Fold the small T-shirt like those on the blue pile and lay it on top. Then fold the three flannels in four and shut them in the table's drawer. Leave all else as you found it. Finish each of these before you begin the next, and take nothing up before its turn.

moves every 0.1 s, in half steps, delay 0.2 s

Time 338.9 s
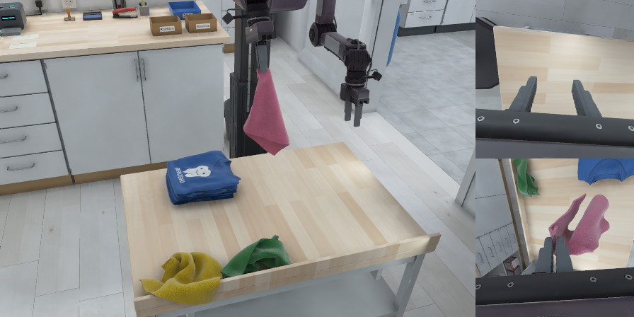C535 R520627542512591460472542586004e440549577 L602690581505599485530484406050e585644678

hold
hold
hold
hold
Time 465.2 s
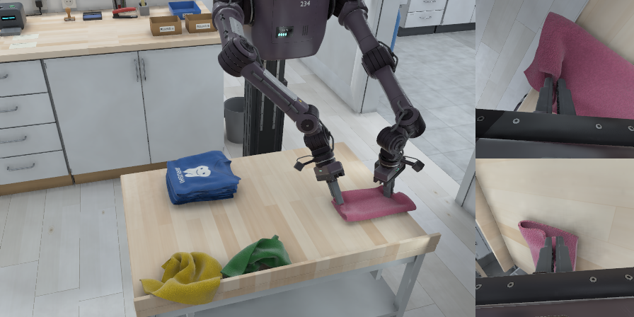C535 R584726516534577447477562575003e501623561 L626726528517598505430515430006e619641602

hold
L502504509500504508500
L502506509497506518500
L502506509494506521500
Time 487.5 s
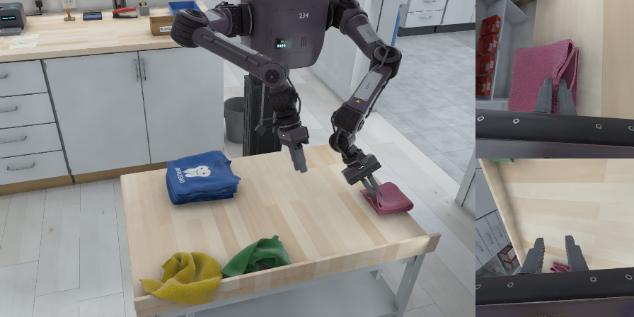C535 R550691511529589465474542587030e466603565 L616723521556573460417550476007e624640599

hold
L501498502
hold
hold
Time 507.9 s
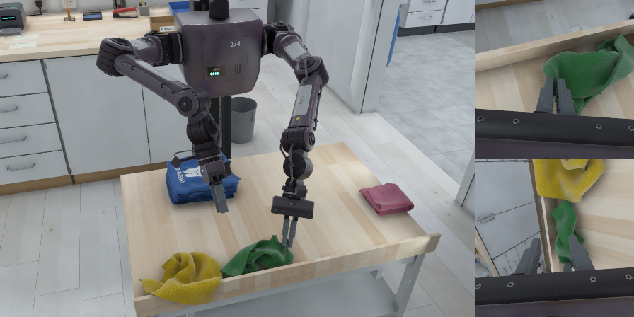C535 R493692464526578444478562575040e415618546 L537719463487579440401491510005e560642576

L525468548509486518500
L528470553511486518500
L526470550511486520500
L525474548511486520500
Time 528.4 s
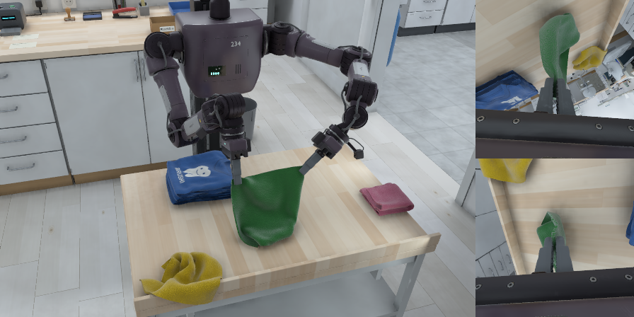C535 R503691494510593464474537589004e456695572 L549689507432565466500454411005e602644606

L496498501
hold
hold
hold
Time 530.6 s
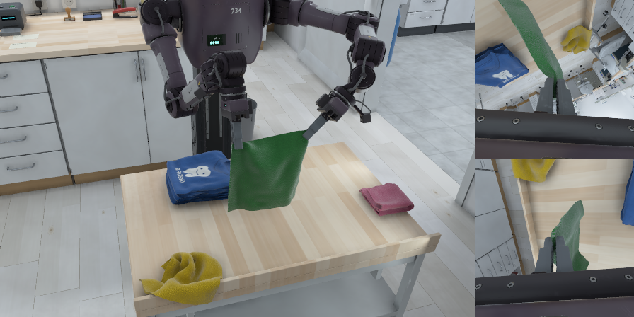C535 R503659493510593465474537589004e456663571 L548657506432565466501454411005e602611607

Re499490497 L497492501
hold
R498498499
hold
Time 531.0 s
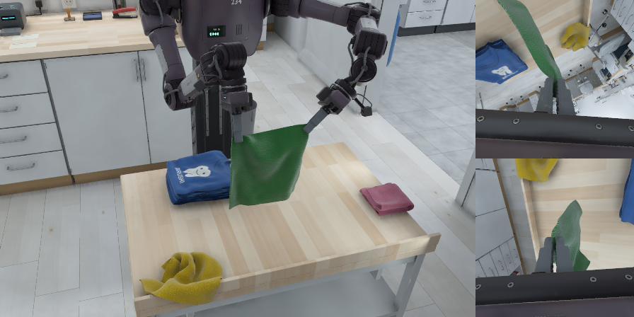C535 R503656494510593465474537589004e455660572 L548655507432565466501454411005e602609607

hold
hold
hold
hold
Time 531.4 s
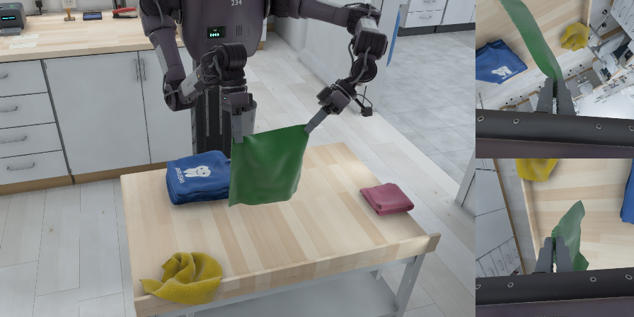C535 R503656493510593464474537589004e455660571 L548654506432565466501454411005e602609607

hold
hold
Re488494490
Re478494483
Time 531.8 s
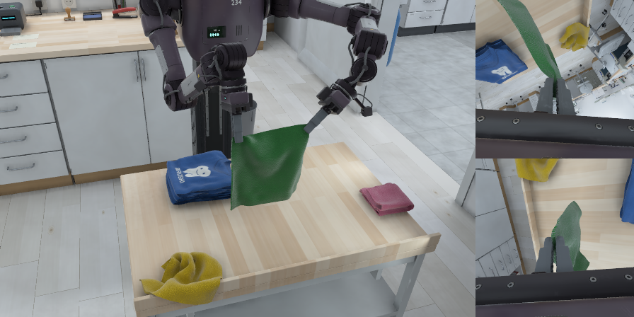C535 R503656493510593464474537589004e455660571 L548654506432565466501454411005e602609607

Re477492480
Re481490480
Re483488480
Re486486479
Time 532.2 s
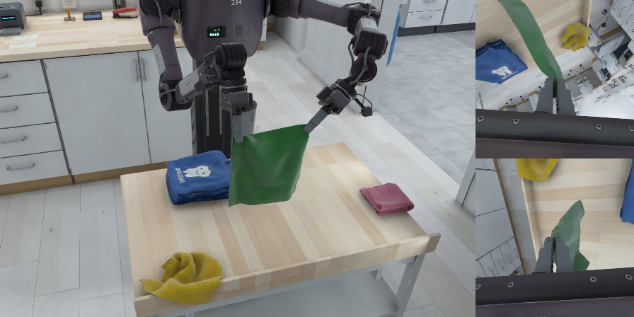C535 R503656493511593464474537589004e450659568 L548654506432565466501454411005e602608607

Re488484479
Re488482477
Re490480478
Re493478477
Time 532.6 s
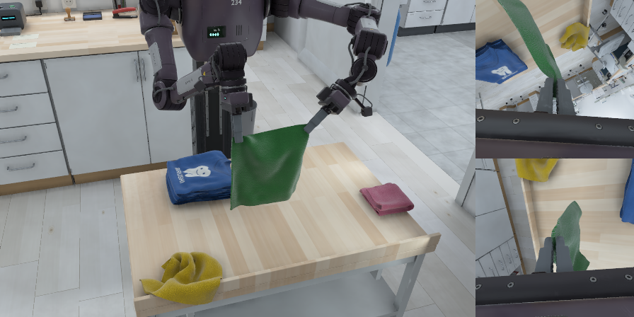C535 R503656493511593464474537589004e446656563 L548654506432565466501454411005e602608607

hold
hold
R497498503
hold
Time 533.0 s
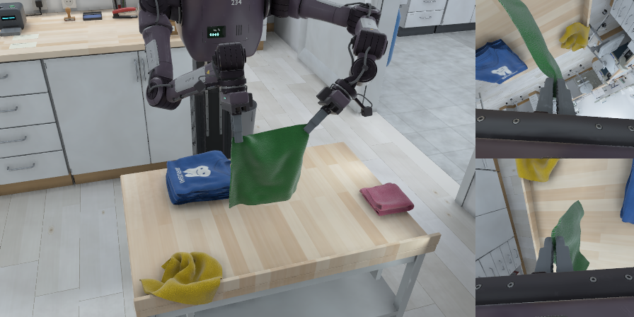C535 R503656493510593464474537589004e444653560 L548654506432565466501454411005e602608607

hold
hold
hold
hold
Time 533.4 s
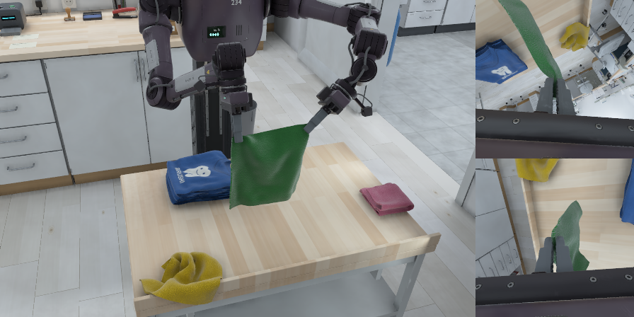C535 R503656493510593464474537589004e444653561 L548654506432565466501454411005e602608607

hold
hold
hold
hold
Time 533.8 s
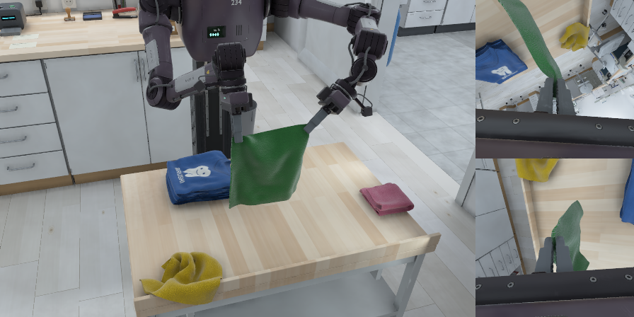C535 R503656493510593464474537589004e444653561 L548654506432565466501454411005e602608607

hold
B499501500
B496507500
B491517499
B486527499
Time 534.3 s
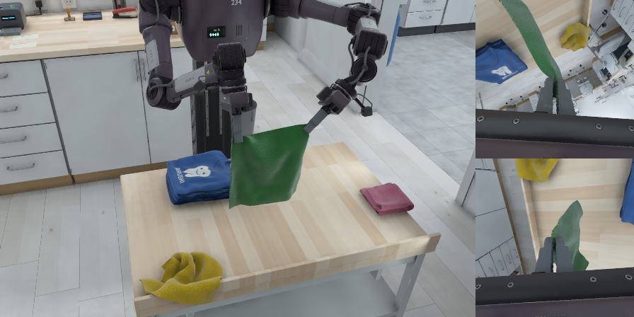C535 R503656493511593465474537589004e444653561 L548654507432565466501454411005e602608607

B481537499
B476545499
B473551498
B471554498
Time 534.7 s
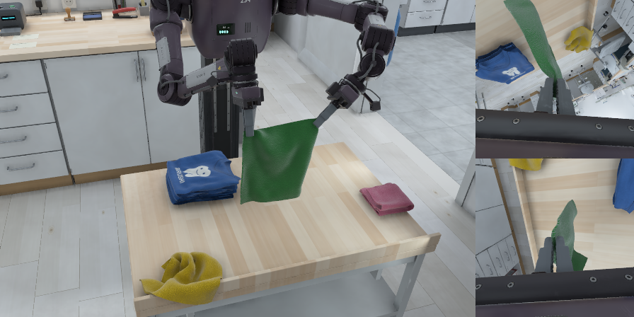C535 R515656506511593465474537589004e457653574 L561654519432565466500454411005e615608620

B471556497
B470557497
B471555498
B473550499
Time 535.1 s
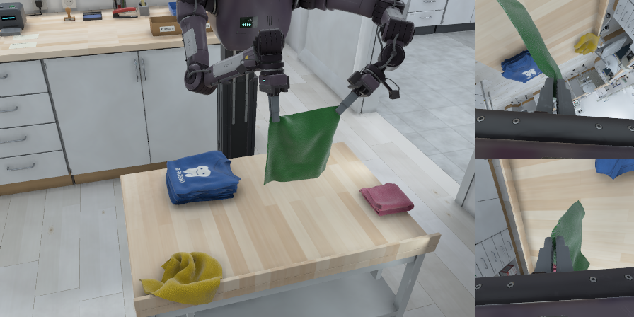C535 R531655523510593464475537589004e471653588 L577654536432565466500454411005e630608633

B477544499
B481537498
B486528498
B490518499
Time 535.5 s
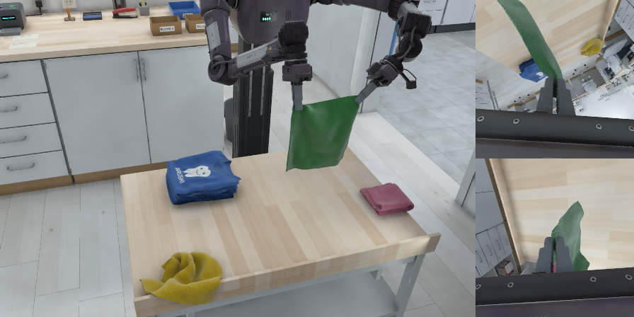C535 R550655542510593464475537589004e492653609 L596654554432565467499454411005e650608653

B496508500
hold
hold
hold
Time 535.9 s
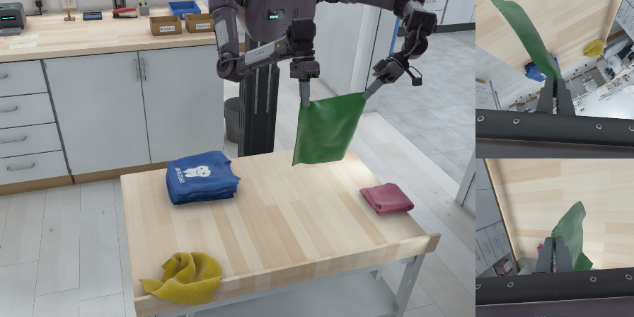C535 R553655545510593464475537590004e495653613 L599654557432565467499454411005e654608656

hold
hold
hold
hold
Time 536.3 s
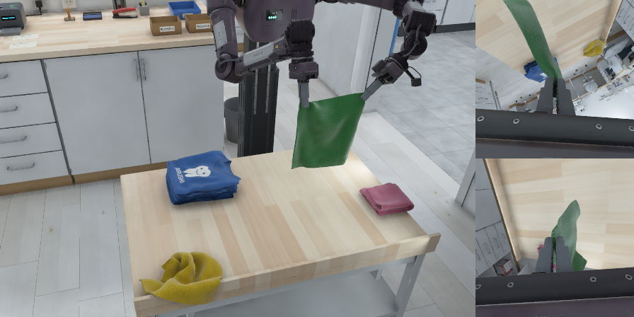C535 R553656544510593464475537590004e495653613 L598654557432565467499454411005e654608656

hold
hold
hold
R500500508 L502498509
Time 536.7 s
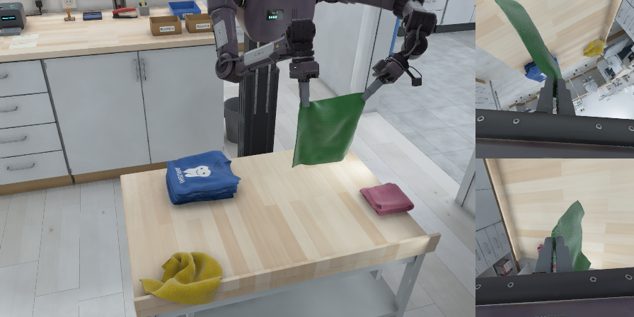C535 R553656545510593464475537590004e495653613 L599654557432565467499454411005e654608656

R504500514 L506500514500498500500
R511504520498500499500 L512506522502496501500
R515506527496498499500 L518508532504496501500
R522508538496498499500 L525512543505496504500
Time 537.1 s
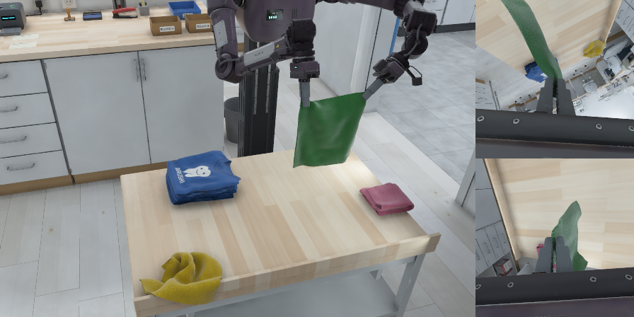C535 R554656546510593464475537590004e495654613 L600655559432565466500454411005e655609658

R526510545496498499500 L531514551505494504500
R530512548496498499500 L536514554506494502500
R530512548494498498500 L534514554506494502500
R526510541 L528512546505494504500
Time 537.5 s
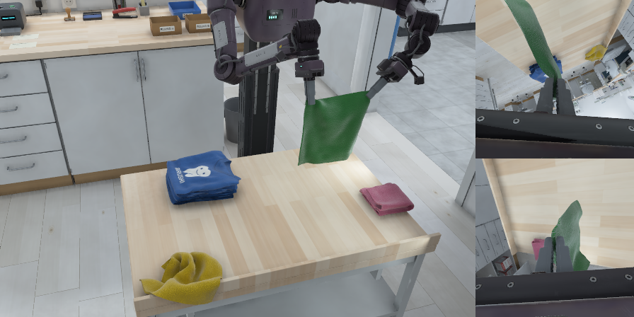C535 R559658554511592462474540588004e494656615 L607658568432565466504457410005e660611666

R518508532 L521510535504496501500
R510506522499498498500 L512506522504498501500
R505504512 L506504514502498501500
R500500506
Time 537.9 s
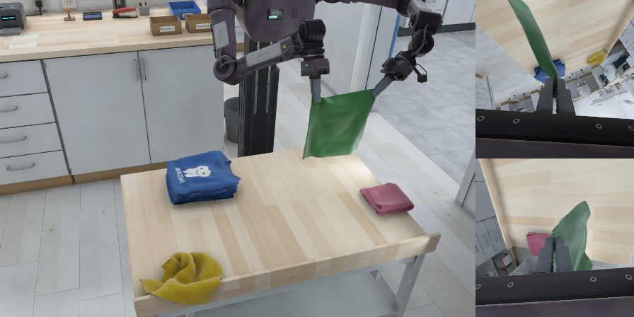C535 R565661562511591460474542587004e494657616 L613660577433565465508460409005e664612676

R499498504 L499498504
R498498501498500499500 L497498503
hold
hold
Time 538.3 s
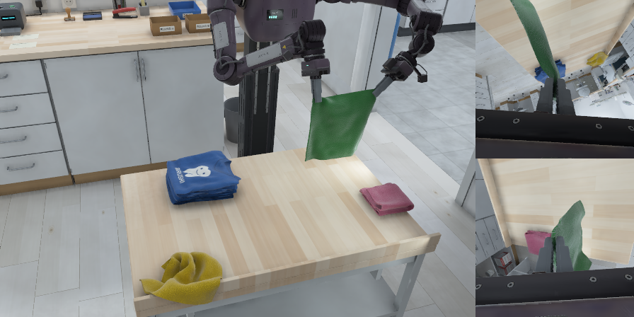C535 R566661563512591460474542587004e493658617 L614661578433565465509461408005e664612678

hold
hold
hold
hold
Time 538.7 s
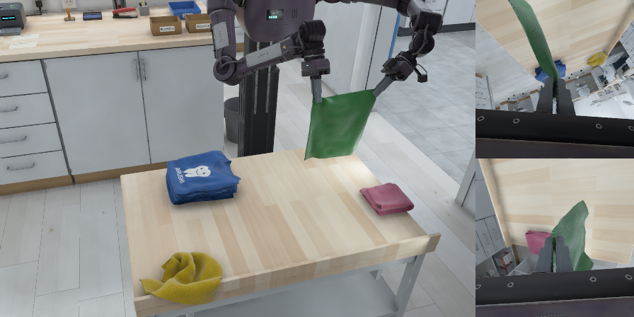C535 R566661563512591460474542587004e493658617 L614661578433565465509461408005e664612678

hold
hold
hold
hold
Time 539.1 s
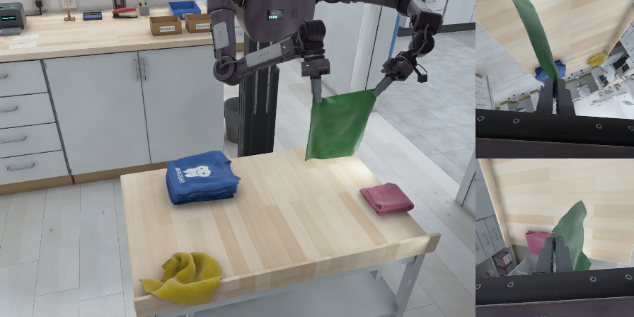C535 R566661563512591460474542587004e493658617 L614661578433565465509461408005e664612678

hold
hold
hold
hold
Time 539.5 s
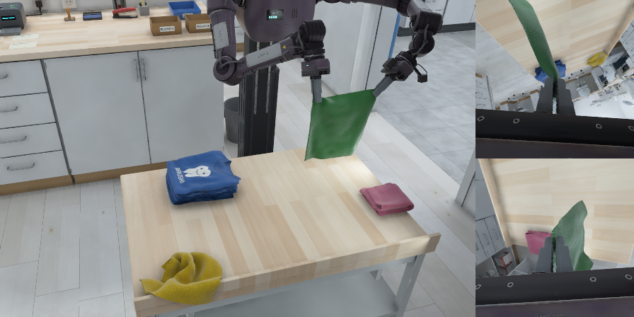C535 R566661563512591460474542587004e493658617 L614661578433565465509461408005e664612678

hold
Re508506509
Re513516520
Re517522528
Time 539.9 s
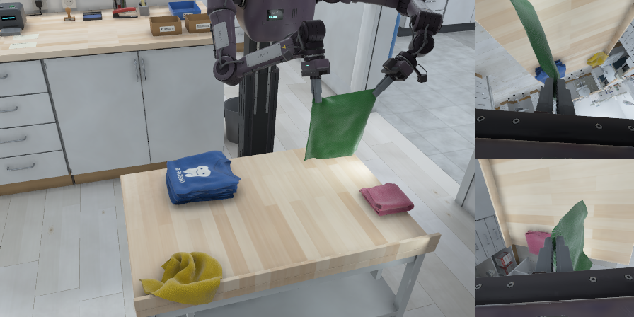C535 R566661563512591459474542587004e493658617 L614661578433565465509461408005e664612678

Re518522530
Re519520528
Re519516526
Re521514527
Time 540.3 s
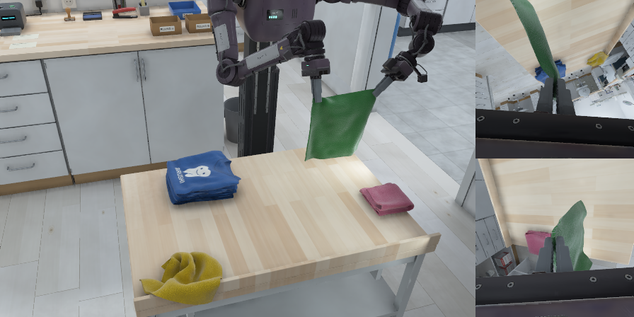C535 R566661563512591460474542587004e496663623 L614661578433565465509461408005e664612678

Re522510525
Re523508521
R499500504e522506519 L497500503
R501502504e513504512 L501502504
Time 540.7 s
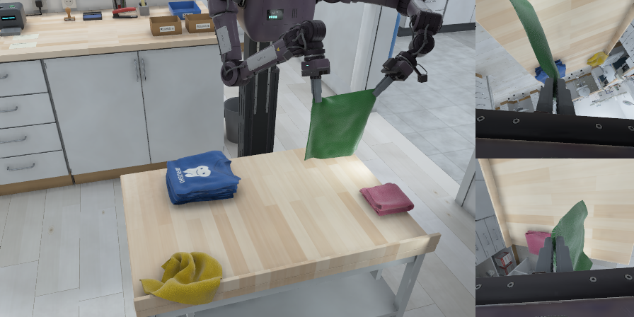C535 R566661563512591460474542587004e501666629 L614661578433565465509461408005e664612678

R503508505e507502506 L504504507
R504514507 L508508509
R507518510 L509512511
R507522510 L509514511
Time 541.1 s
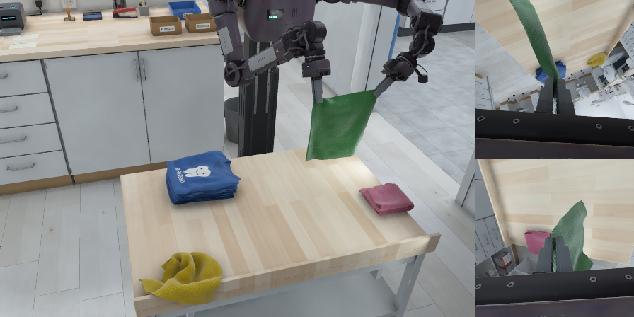C535 R567663564512591460474542587004e502667631 L615662579433565465509461408005e665612679

R505524510 L507516510
R504524507 L506518508502500501500
R503524503 L503518503
R501526498500500500500 L501520496
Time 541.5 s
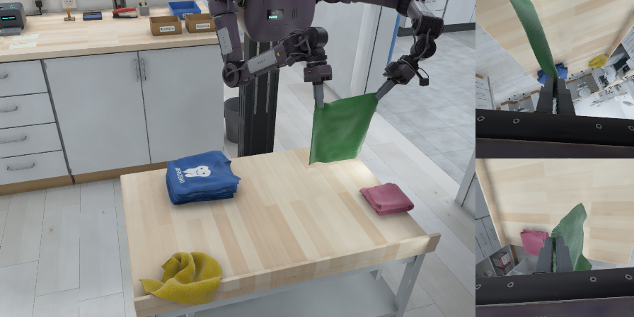C535 R569669566512591459474542587004e500668633 L618666581433565466509461408005e665613681

R500526492 L500524492
R502526486502500501500 L501528490
R503526484 L502528486
R503526482502500501500 L503526482499500498500
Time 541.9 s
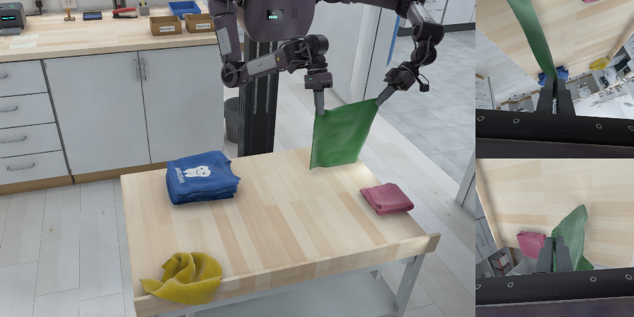C535 R570674565512591460474542587004e499669634 L618671579432565466509462408005e664614679

R504528480 L504526480
R505528476502500501500 L505530476499500498500
R506530473502500501500 L506532473499502496500
R507532469502500501500 L506532471497502495500
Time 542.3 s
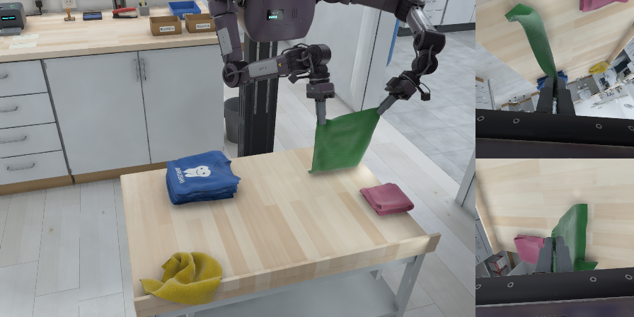C535 R571681559511592462474539588004e501668633 L620679574433566466508461408005e662617673

R508532467502500501500 L507532469497502495500
R508532467502500501500 L508534467498502493500
R508532467502498501500 L508530465498502493500
R506530466504498501500 L508530467498502493500
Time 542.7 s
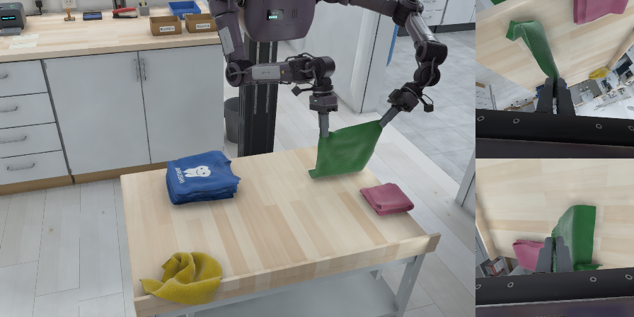C535 R573689552510593465474537589004e504665630 L622686566435568466505459409005e657618664

R508528467 L507530469498502493500
R507528469502500501500 L507530469498502493500
R506526471502500499500 L506526471498502493500
R505522474502500499500 L505522474
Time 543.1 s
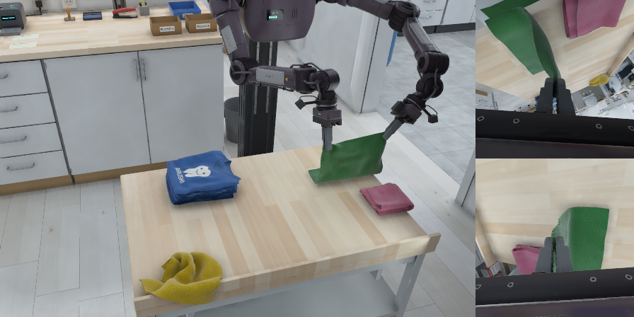C535 R576696544509594467473534590004e508662627 L624694559437570467501458409005e651619654

R504518478502500501500 L504520478497500495500
R502514480502500501500 L503518482497502495500
R502512486 L501512488499502496500
R500508492 L500504492
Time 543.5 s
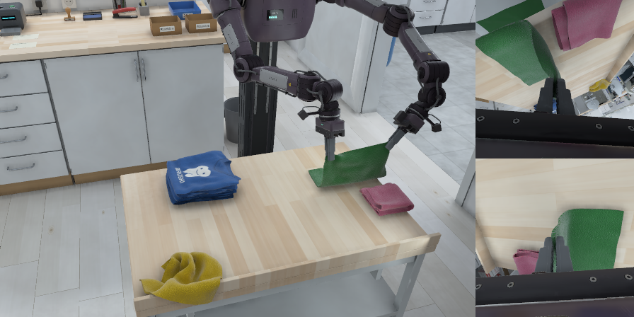C535 R577700539509595469474532591004e511658624 L626698553439572466499457410005e645620648

R499502498 L499500498499500498500
R498498499502500501500 L497498503
hold
hold
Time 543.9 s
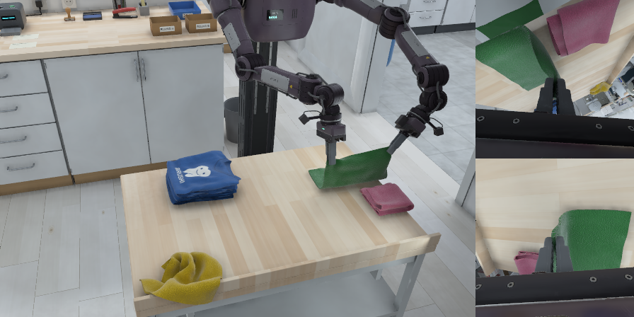C535 R578702537509595469474532591004e513656622 L627700551440573466497456410005e640620643

hold
hold
hold
L493498508
R497498503 L493498508
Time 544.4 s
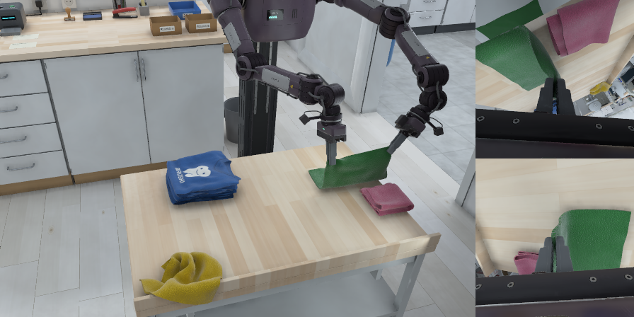C535 R578702537509595470474531591004e513656622 L627700551440573466497456410005e640620643

hold
hold
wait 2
R497498503 L494498507499502498500
R496500505 L493500508497504495500
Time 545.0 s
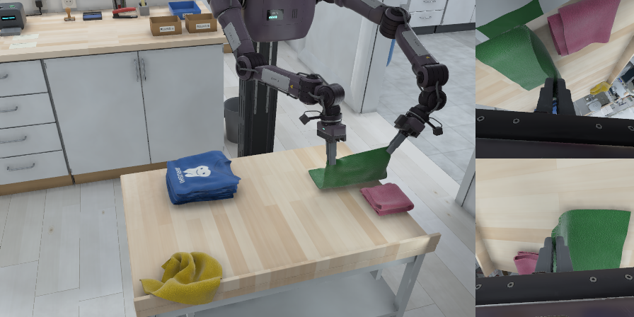C535 R578702537509595470474531591004e513656622 L626700551440573466497456410005e641620644

R496502507502500501500 L495502511494506492500
R495504509 L494506513493508488500
R495506511502498501500 L492508514490510483500
R492508512504498501500 L490510514489512480500
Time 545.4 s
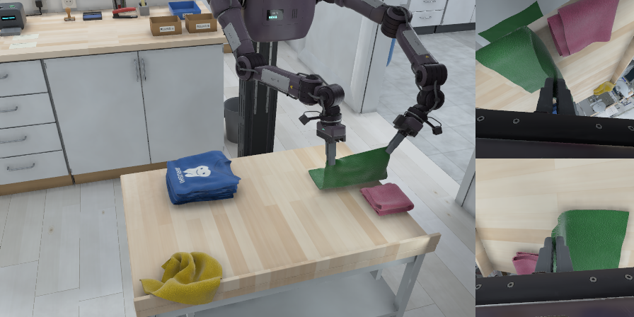C535 R578703538508595471474530592004e513656623 L626701552443575466491453412005e643620646

R492508514504500501500 L491510516488514478500
R493510517504500501500 L491512516486516475500
R493514517504500501500 L491514518486518475500
R493514517504500501500 L491514518487518473500
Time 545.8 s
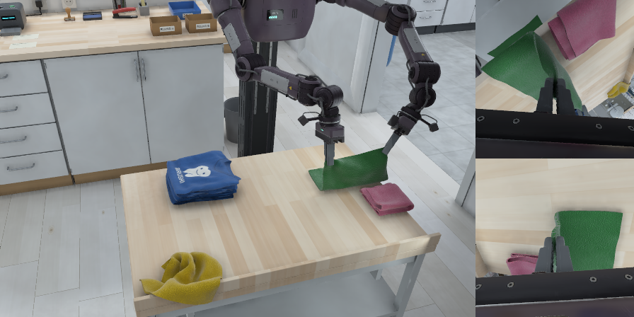C535 R577705540508596473473528592004e513657623 L625703555451580465476449417005e647620650

R493512517506500502500 L493514517488518471500
R492512519506498502500 L491516518488520469500e505488504
R492514519506498502500 L491516518490520470500
R491514516506500502500 L491514516489518472500
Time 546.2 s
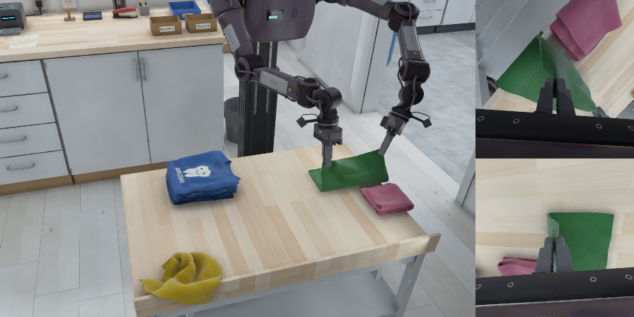C535 R576708543507597476473525593004e512659625 L623707558463585463454449427005e651619655

R494512515 L493514517491516472500
R494512515504500501500 L494514515493516473500
R494514515506500502500 L492514514495516474500
R493516517508500502500 L491516516495514474500
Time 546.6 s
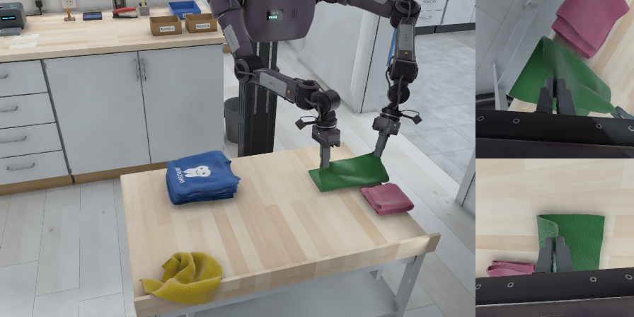C535 R575712546506598479472522594004e512660627 L622711562477589461435456438005e653617656

R493516517508500502500 L491516516496514472500
R492516519508500502500 L491518518496514470500
R492518519508500502500 L491518518497514468500
R492520519508500502500 L491518518499514468500
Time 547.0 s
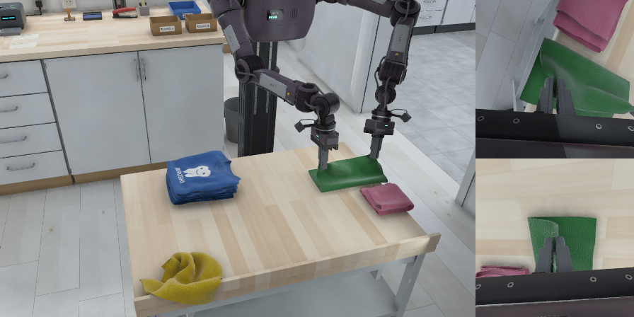C535 R574716550504599485472516595004e512661628 L621716565493591459419471449005e652616654

R493518517510500503500 L491518518501514469500
R493518517510500503500 L491518516501514469500
R496516515508500502500 L493518517503512470500
R493516517508500502500 L493516517503510474500
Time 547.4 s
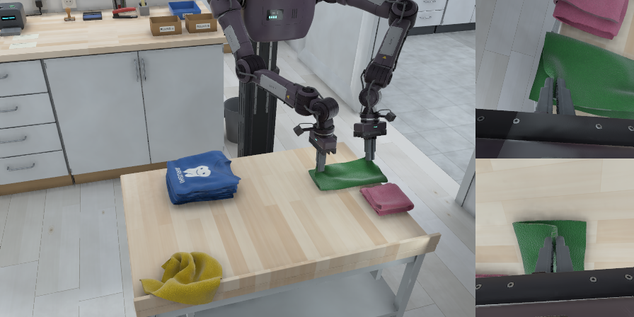C535 R573720553502600491472509596004e513660628 L619720569511590459409492459005e648616650

R494512513506500502500 L492512514502508478500e472504473
R495510511506500502500 L494510513501506482500e474502476
R495506509 L496506507502504486500
R496504507502500499500 L496504505503504490500
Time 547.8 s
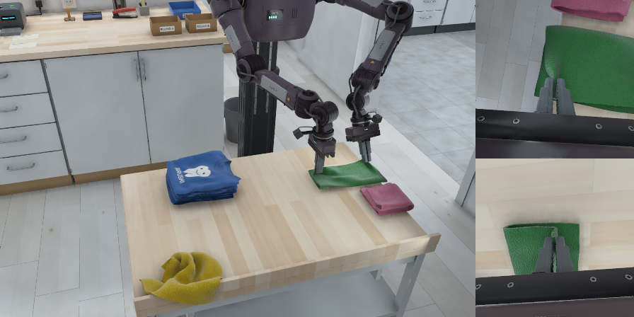C535 R572724556501600495472505596004e514660628 L618723571522589459407507464005e644617646

L496502505501502496500
R497498503502500501500
hold
R498498501
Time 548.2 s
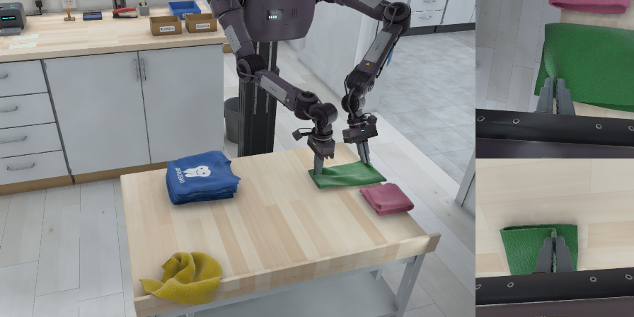C535 R572725556501600497472503596004e514660629 L618724572526588460407512466005e642617644

hold
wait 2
R497498503 L500498500
R496498505 L501498498
hold
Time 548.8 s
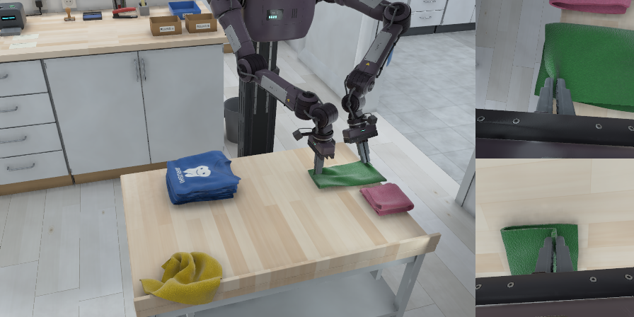C535 R572725556501600497472503596004e514660628 L618724572526588460407512466005e642617644

hold
L499498502
hold
R497496503498500499540 L501496502500500500540
R496494505496500499540 L503494503501500498540
R495494509496500499540 L505494504499500498540
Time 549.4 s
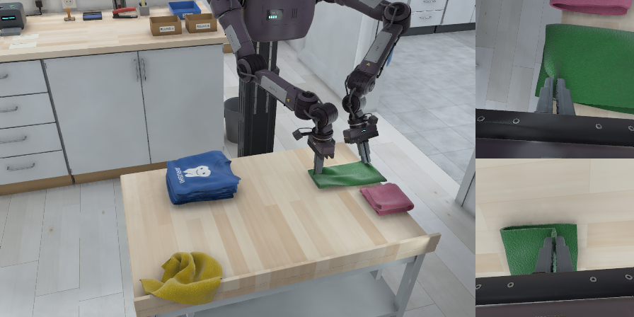C535 R572725557501600497472503596004e514660629 L618724571526588460407512466005e642617644

R496496507498500499540 L501496502498500499540
R497498503500500500540 L499498502500500500540
R498498499500500500530 L498498501500500500539
hold
